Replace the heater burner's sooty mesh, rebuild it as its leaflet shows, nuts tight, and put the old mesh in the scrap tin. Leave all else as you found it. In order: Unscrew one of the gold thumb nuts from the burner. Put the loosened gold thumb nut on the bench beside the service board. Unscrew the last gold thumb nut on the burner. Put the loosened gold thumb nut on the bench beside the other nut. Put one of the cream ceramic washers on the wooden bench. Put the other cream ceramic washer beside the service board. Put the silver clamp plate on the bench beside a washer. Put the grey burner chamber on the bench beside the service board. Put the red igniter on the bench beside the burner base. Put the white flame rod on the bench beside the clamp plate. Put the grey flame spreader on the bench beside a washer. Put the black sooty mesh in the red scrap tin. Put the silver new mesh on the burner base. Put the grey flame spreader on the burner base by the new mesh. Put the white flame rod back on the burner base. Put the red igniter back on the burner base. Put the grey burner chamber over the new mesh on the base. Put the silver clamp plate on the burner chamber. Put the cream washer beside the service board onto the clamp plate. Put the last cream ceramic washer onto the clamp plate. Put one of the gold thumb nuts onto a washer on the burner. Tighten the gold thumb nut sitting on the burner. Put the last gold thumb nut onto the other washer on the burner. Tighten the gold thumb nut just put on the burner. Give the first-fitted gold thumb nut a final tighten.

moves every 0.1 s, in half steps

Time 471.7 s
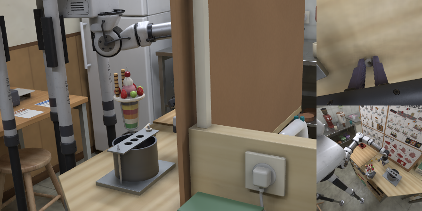C517 R522639565499600499565501576016e544554649

R500478500
R500456498500500500496
R488438488500496500500
R473426473500494500500
R456424457500492500500
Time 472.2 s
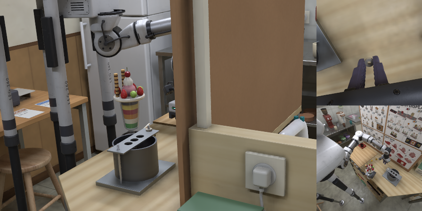C517 R518625562499600499562501578016e543548648

R444428449500490500500
R439432444500488500500
R436436441500486500500
R435440437500486500500
R433444435500486500500
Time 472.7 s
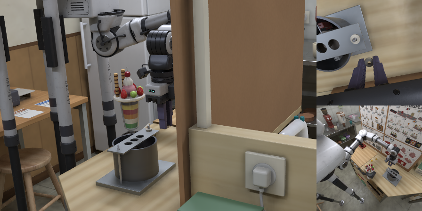C517 R502608547499600499553501585016e536540632

R431448435500486500500
R429454434500486500500
R426456432500486500500
R426458432498484500500
R428458432498484500500
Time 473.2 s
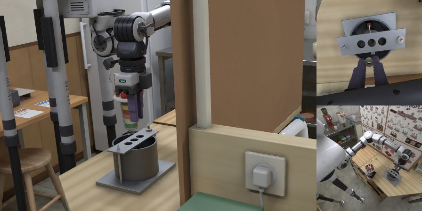C517 R483596529499600499541501591016e523535613

R431464435498486500500
R444494449500490500500
R463526466500494500500
R483546483500496500500
R495544495
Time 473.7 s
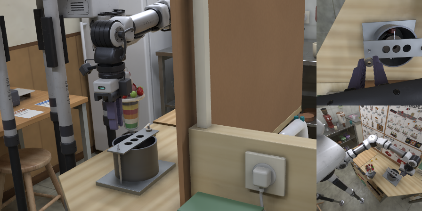C517 R473599519499600500535501594016e512537601

R498528500
R500510500
hold
hold
R502516500
R502530500
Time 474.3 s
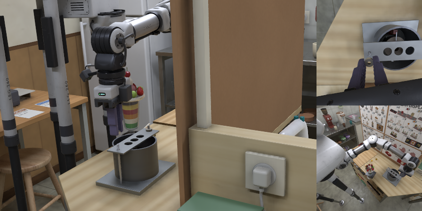C517 R473602519499600499535501594016e513539600

R502534500
R500530500
R500524500
R500518500
hold
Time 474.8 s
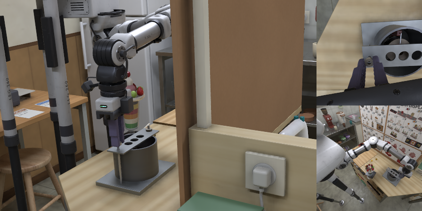C517 R473609519499600499535501594016e513542600

R500504500
hold
hold
R500506500
R500512500
R500514500
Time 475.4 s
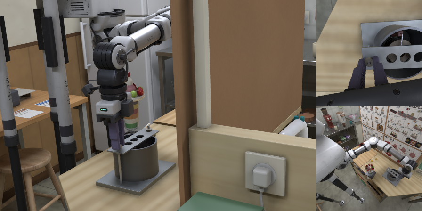C517 R473611519499600499535501594016e513543600

R500512500500500500514
R500508500
hold
hold
hold
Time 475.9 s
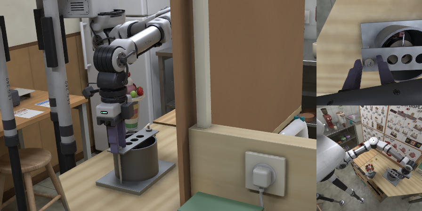C517 R473612519499600499535501594030e513543599

hold
R500496500
R500480500
R503462504500500500509
R518452519500496500500
R536456540500492500500
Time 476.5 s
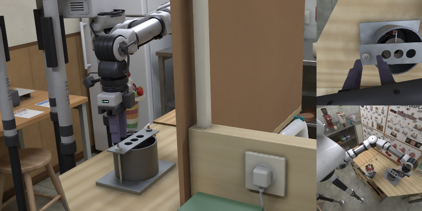C517 R475605522499600499533501594031e514540602

R556474561500488500500
R567494575500484500500e561488576
R574504580500484502500e562492584
R574508582500484502500e563510586
R574510582502484500500e559520587
